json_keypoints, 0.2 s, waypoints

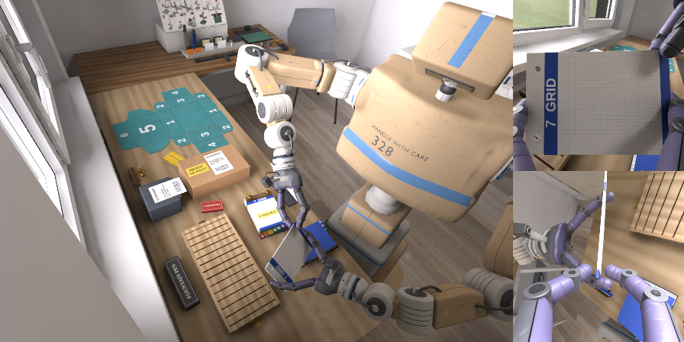R 438 -103 247, 34 63 -70, 6 -75 -65, 13, tips 0 -16 146, 0 15 146. L 490 -66 186, 16 -96 -22, -96 -21 20, 126, tips 0 79 143, 0 -81 141. Base. Camera 861 111 914, -52 -45 -72, -70 71 7
{"right": {"points": [397.5, -179.3, 330.5, 437.0, -90.8, 257.8, 439.1, -116.0, 236.0], "thumb": [0.0, -15.5, 145.6], "index": [0.0, 14.5, 146.5]}, "left": {"points": [470.9, 49.2, 213.2, 420.4, -81.4, 201.0, 560.2, -50.9, 171.6], "thumb": [0.0, 78.7, 142.7], "index": [0.0, -81.4, 141.0]}, "base": [0.0, 0.0, 0.000]}

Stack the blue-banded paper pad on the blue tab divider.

{"right": {"points": [397.1, -182.0, 332.4, 437.0, -93.5, 259.9, 439.0, -118.9, 237.8], "thumb": [0.0, -16.3, 145.4], "index": [0.0, 14.8, 145.8]}, "left": {"points": [470.7, 48.6, 213.6, 420.3, -82.0, 201.3, 560.1, -51.5, 172.0], "thumb": [0.0, 48.1, 150.5], "index": [0.0, -33.3, 150.2]}, "base": [-0.1, 0.2, 0.000]}
